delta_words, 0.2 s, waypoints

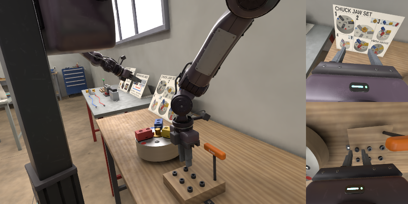R 75 376 586, 0 100 0, 41 0 -91, 27. L -124 172 1237, 70 57 43, 53 0 -85, 70. Base. Camera 1232, -3 26 97, 99 10 0

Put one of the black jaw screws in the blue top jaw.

R left 1 down 14 tipaway 0 L right 0 B500500500
